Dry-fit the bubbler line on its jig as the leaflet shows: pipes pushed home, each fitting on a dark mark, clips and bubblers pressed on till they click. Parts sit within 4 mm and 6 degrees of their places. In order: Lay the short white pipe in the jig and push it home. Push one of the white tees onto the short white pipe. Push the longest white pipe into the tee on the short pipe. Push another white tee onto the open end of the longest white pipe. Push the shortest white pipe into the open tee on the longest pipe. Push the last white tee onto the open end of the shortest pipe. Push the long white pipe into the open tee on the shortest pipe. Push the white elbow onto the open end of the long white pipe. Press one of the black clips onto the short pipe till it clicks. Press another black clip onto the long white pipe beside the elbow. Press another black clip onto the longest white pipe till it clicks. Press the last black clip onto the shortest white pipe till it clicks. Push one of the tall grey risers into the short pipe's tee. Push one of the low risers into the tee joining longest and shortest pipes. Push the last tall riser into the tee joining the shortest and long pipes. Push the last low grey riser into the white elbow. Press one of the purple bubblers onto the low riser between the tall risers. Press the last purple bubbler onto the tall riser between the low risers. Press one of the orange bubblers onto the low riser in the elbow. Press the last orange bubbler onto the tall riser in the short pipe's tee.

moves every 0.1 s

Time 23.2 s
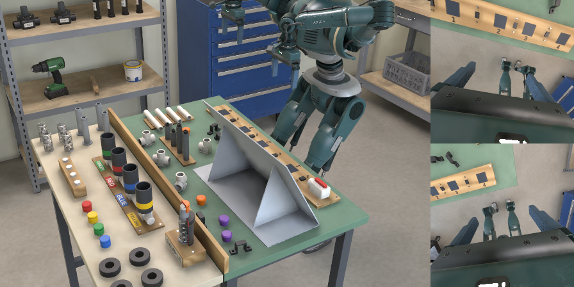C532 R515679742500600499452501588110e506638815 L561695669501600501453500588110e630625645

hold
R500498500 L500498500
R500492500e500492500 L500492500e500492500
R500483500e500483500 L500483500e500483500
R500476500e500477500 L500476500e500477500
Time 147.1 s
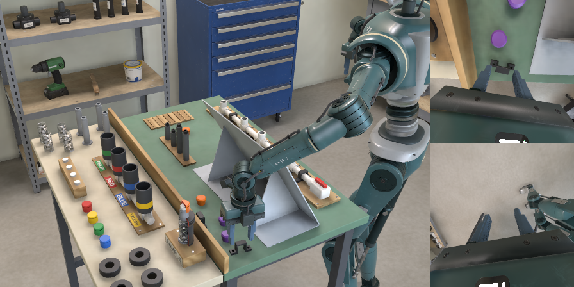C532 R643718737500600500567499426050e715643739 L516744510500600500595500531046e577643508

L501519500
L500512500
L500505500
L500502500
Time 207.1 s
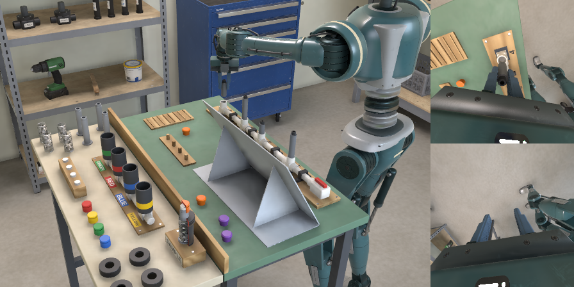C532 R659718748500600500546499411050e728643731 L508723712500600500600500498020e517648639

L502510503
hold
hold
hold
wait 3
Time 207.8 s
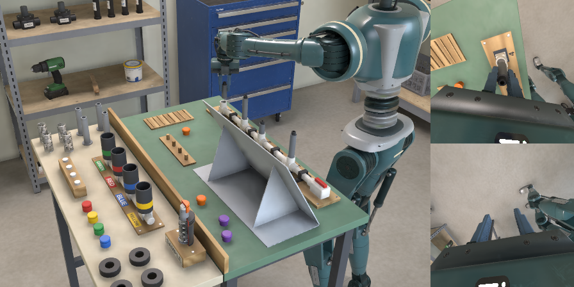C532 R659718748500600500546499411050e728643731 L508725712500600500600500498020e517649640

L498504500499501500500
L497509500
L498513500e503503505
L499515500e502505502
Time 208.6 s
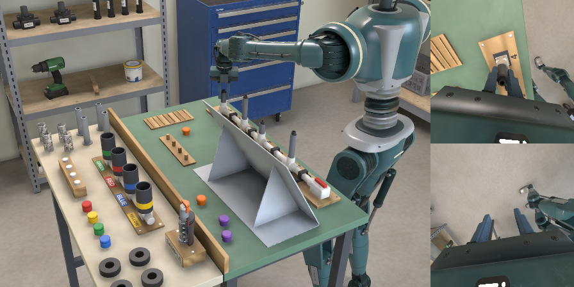C532 R659718748500600500546500411050e729644731 L507734712500600499600500497020e519653642

L500505500
hold
hold
L500501500
L499500500500499500522
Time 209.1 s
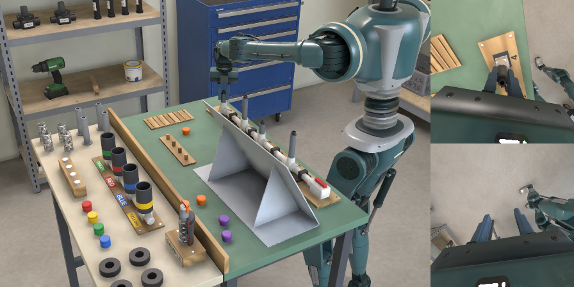C532 R659718748500600500546499411050e729644731 L507735712500600499600500497020e519654643

hold
L500500500500500500500
hold
L500500499
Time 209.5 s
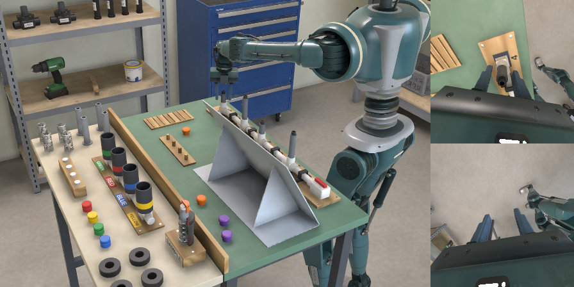C532 R659718748500600500546499411050e729644731 L507735712500600499600500497042e519654643

hold
hold
hold
L500489501
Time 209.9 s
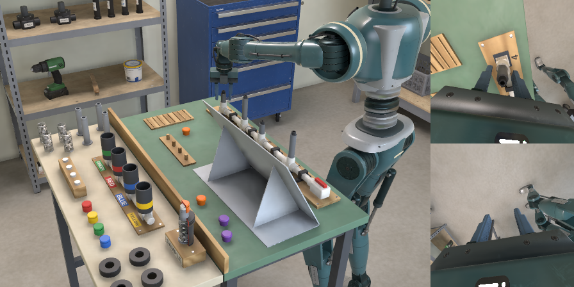C532 R659718748500600500546499411050e729644731 L507735712500600499600500497042e519654643

L500477500500500500508
L497468495
L493467488
L484468474499498500500
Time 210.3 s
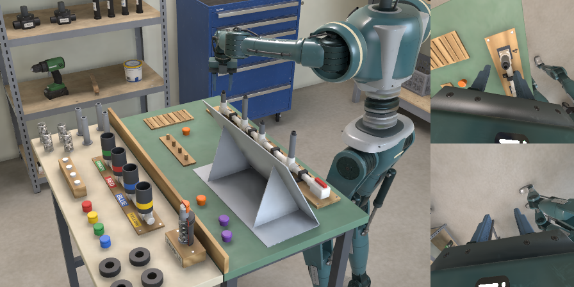C532 R659718748500600500546499411050e729644731 L506723710500600499600500497050e516648638

L477471460e482479461
L470475448500498500500e481482450
L467479442499498500500e486484446
L466482440499497500500
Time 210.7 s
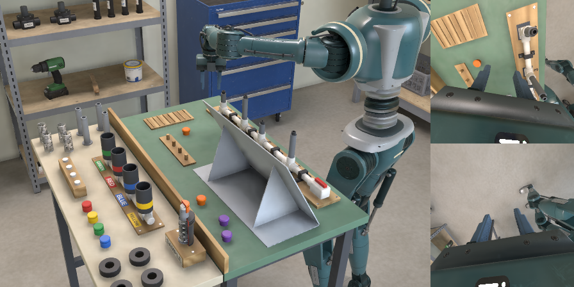C532 R659718748500600500546500411050e729644731 L492711687499600499600501501050e509640619

L466485440499497499500
L465486439499497499500
L465487439499497500500
L468489439499497500500e504496456
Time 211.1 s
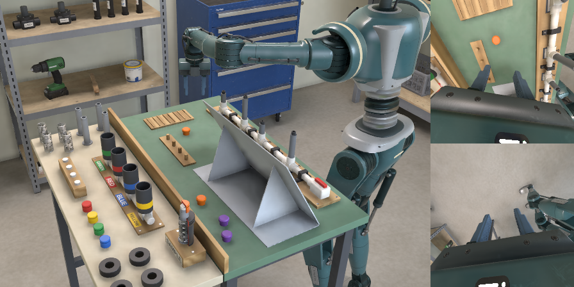C532 R659718748500600500546499411050e729644731 L478705661500600498600500505050e508639597

L471491439499496500500e507495458
L475494438498495500500
L478496437498494500500
L484499439498493500500
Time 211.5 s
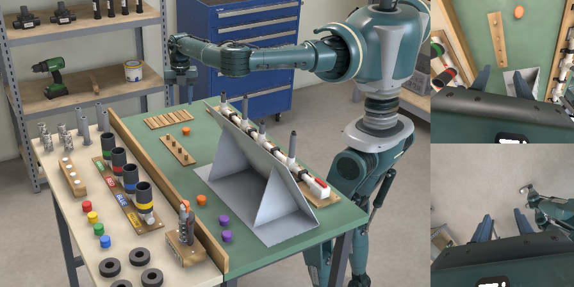C532 R659718748500600500546499411050e729644731 L469703638500600497599500511050e511638579

L490502440498491500500
L495505440498490500500
L500507440498490499500
L506511439497488499500
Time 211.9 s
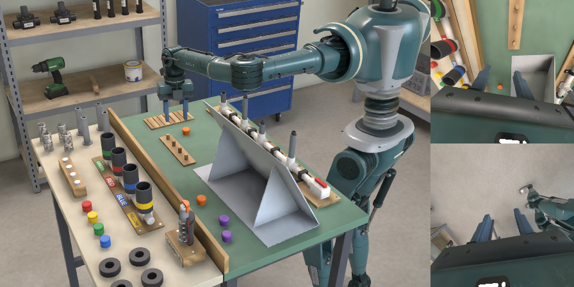C532 R659718748500600500546499411050e729644731 L466705610502600494596500527050e518641564

L511514439497486499500
L518518439497485499500
L524521439497484499500
L530524441497483498500
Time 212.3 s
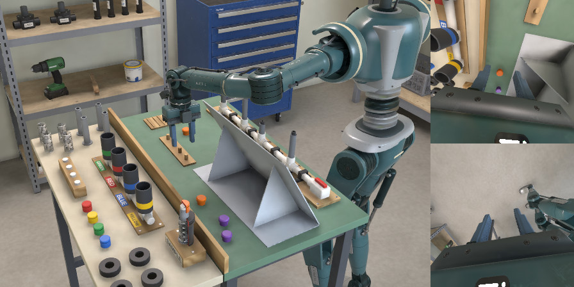C532 R659718748500600500546499411050e729644731 L474713584505599491588500548050e530644549

L534525443497482498500e536506470
L536527445497482498500e536506473
L537529446497482498500e535506477
L537530446497482497500e533504481
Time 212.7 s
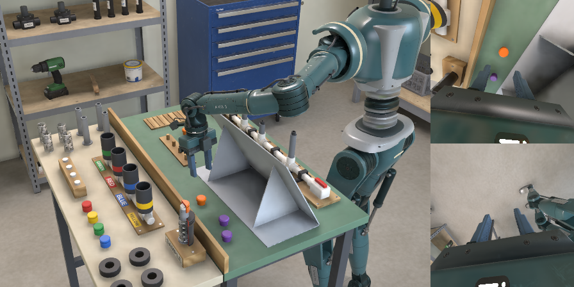C532 R659718748500600500546499411050e729644731 L490725561511599488572500569050e545646537

L536531448497483497500e531501484
L533531451498484497500e526501488
L529530458498486498500e519503492
L520525471499490499500
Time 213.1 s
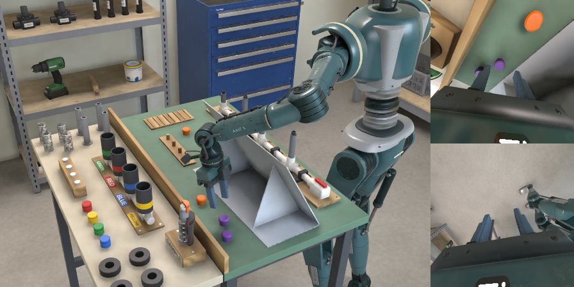C532 R659718748500600500546499411050e729644731 L502736544516598489557500582050e556647531

L511519484499495499500
L504510494
L501503499500499500500
L500500500
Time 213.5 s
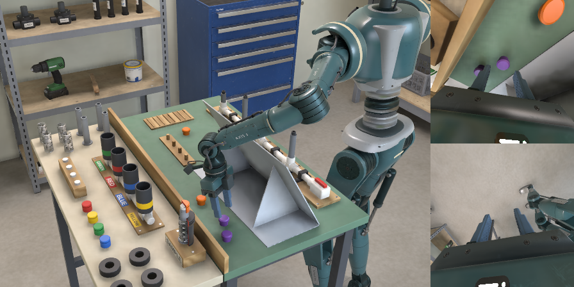C532 R659718748500600500546499411050e729644731 L505741539518598489553500585050e557647531

hold
hold
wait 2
L500505500
L501511500
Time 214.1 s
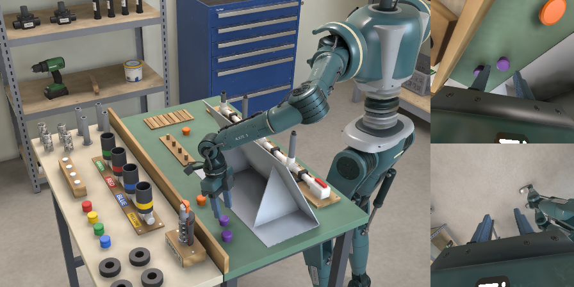C532 R659718748500600500546499411050e729644731 L505743539518598489552500585050e556648531

L501518500500501500500
L502522500
L501519500
L500512500
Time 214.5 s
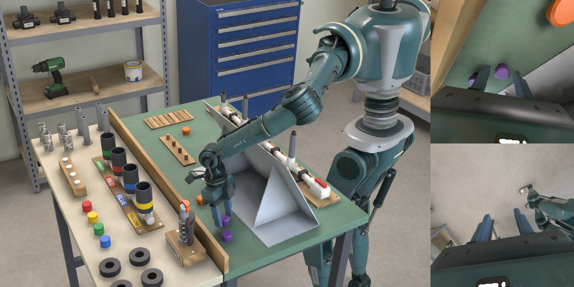C532 R659718748500600500546499411050e729644731 L505751539518598489553500585050e553649533

L500505500e499503501
L500502500e501503500
Le503502499
hold
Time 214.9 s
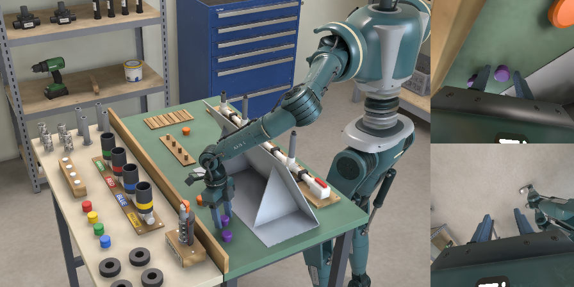C532 R659718748500600500546499411050e729644731 L505752539518598489553500585050e552650533

hold
L501500500500500500460
L501500500500500500460
L500500500500500500460
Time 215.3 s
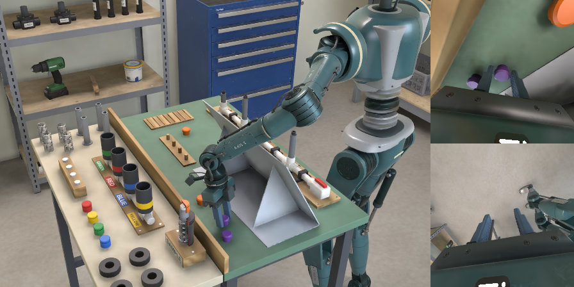C532 R659718748500600500546500411050e729644731 L505752539518598489553500585037e553650533

L499500500500500500463
hold
hold
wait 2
L500489501
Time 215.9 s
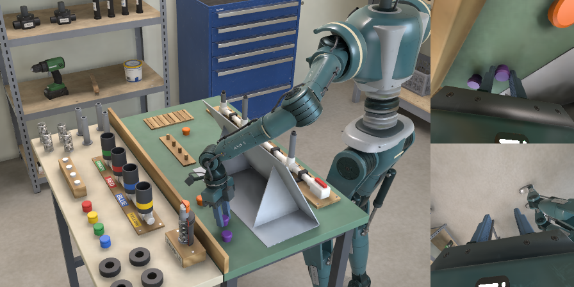C532 R659718748500600500546499411050e729644731 L505751539518598489553500585030e553651533

L499476502
L494458507500502500500
L488445513500504499500e508489496
L482438519500506499500e504492498
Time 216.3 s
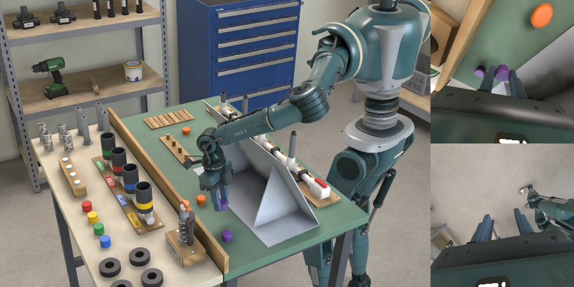C532 R659718748500600500546499411050e729644731 L503736542517598488556500583030e557646531

L479438522500507500500
L479439524500507500500
L479438526500507499500
L481439529500508499500e481497508
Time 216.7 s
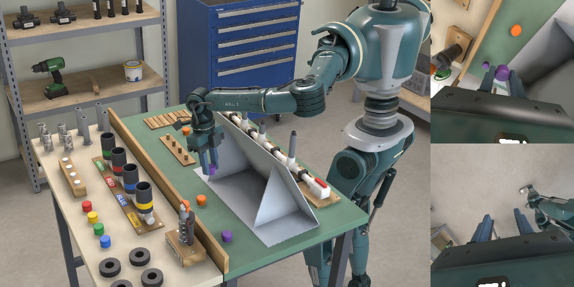C532 R659718748500600500546499411050e728643731 L495713551516598487563500578030e554643532

L484440532500509499500
Re500501500 L491445533500510500500e481492509
Re500500501 L500452535500511500500e485484508
L510461536500511500500e491482506
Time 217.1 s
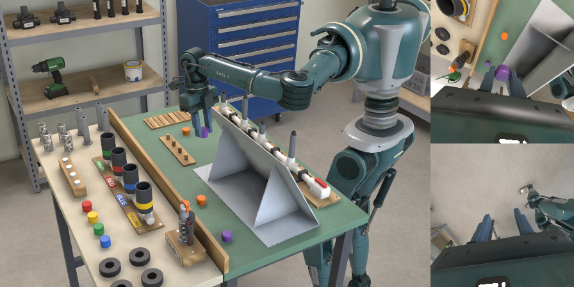C532 R658718748500600500546500411050e729644731 L490689563514598485572500569030e547640536

L518470537500511499500e493486505
L526480540501511499500
L533489544501512499500
L537500549500513500500
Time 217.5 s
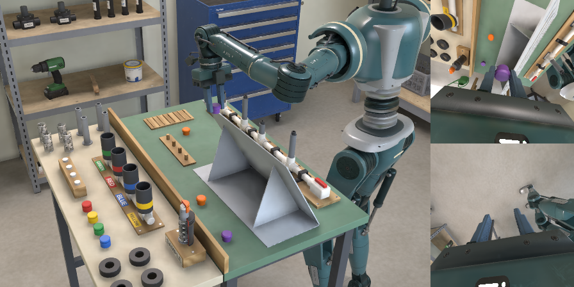C532 R659718748500600500546500411050e729644731 L498678579511598483583500556030e545636537

L538508552500514499500
L537517555501514499500
L535523556501514499500
L534528556501515499500
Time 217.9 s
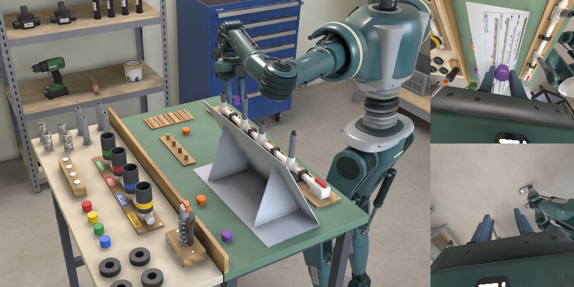C532 R659718748500600500546499411050e729644731 L516683604507598480593501536030e535637544

L532530555501514499500
L531533555501514500500
L530535555501514500500
L530537553501513500500e466523559
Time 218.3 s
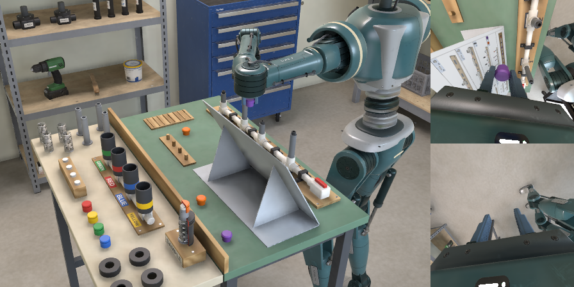C532 R659718748500600500546499411050e729644731 L527695623504598479598500519030e519645563

L529539551500512500500e473526564
L525539545501511500500e483527558
L522539538501510499500e491527549
L513532524501507500500
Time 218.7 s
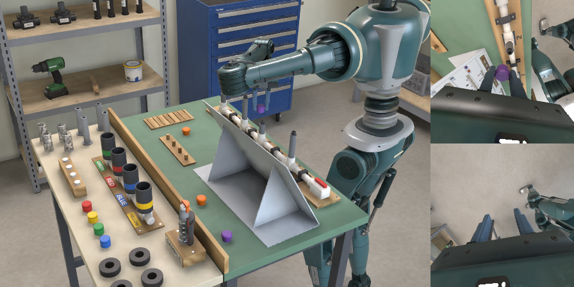C532 R659718748500600500546499411050e729644731 L540713645500598479600500500030e510656587

L506523512
L502512504
hold
hold
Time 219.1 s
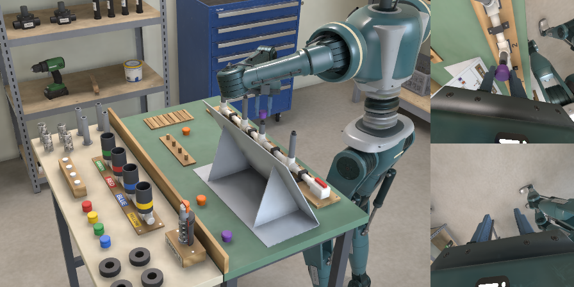C532 R659718748500600500546499411050e729644731 L542719648499598479600500497030e510660591

hold
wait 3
L500505500
L501510499
L501513499499500500500
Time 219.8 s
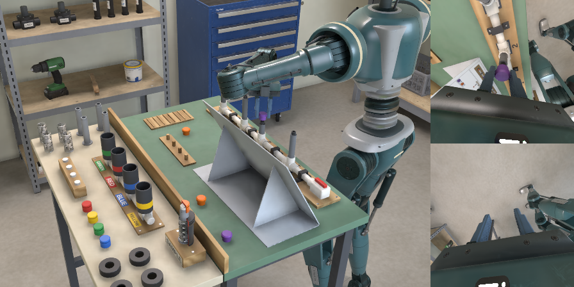C532 R659718748500600500546499411050e729644731 L542722648499598479600500497030e511661591

L500514500
L500513500
L500511499
L500509500
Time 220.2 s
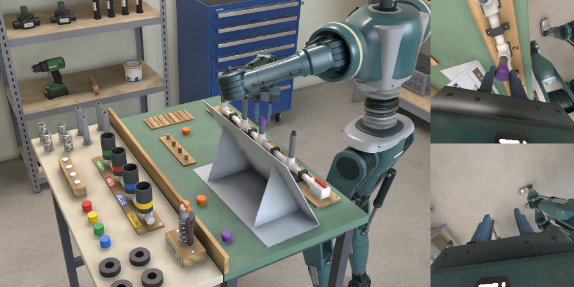C532 R659718748500600500546500411050e729644731 L542726648499598479600500497030e511663592

L501510499
L501511499500500500500
L500510499
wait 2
L500504499
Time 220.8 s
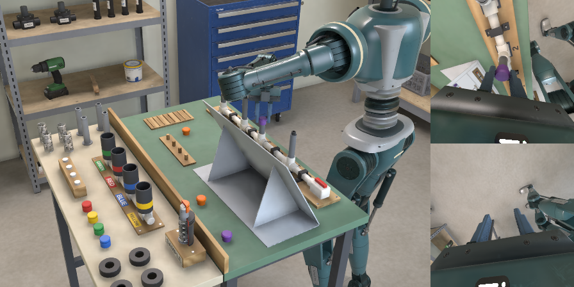C532 R659718748500600500546500411050e729644731 L542726648499598479600501497030e511663592

L500497499
L500492499
L500488499
L500491500
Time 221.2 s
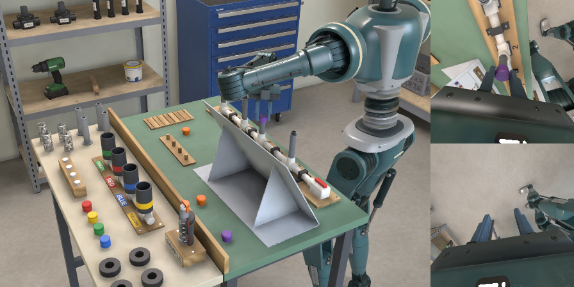C532 R659718748500600500546499411050e729644731 L542723648499598479600501497030e511662592

L500496500
hold
hold
L500504500
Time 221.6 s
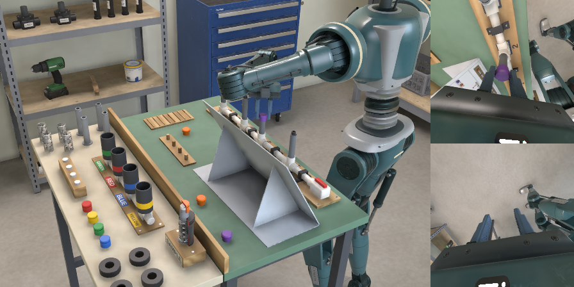C532 R659718748500600500546499411050e729644731 L542722648499598479600501497030e511662592

L500508500
L500510500
L500509500
hold
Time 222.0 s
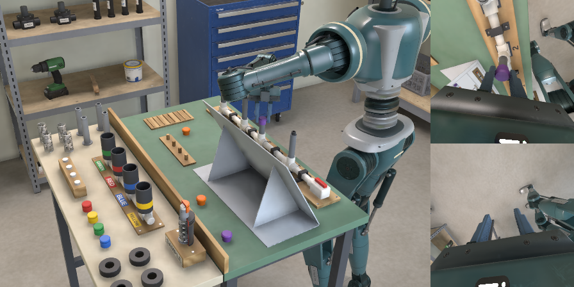C532 R659718748500600500546499411050e729644731 L542726648499598479600500497030e511663592

L500501500500500500520
hold
L500500500
hold
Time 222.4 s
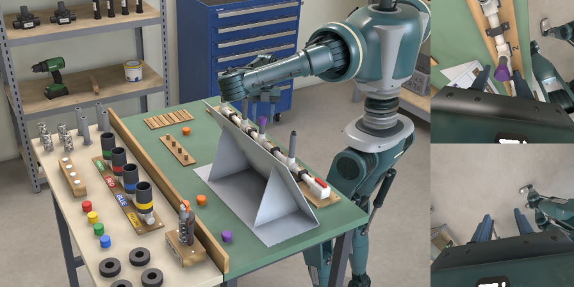C532 R659718748500600500546499411050e729644731 L542726648499598479600500497050e511663592

hold
hold
L500490499
L499479497500498500500
L495470487501492500500
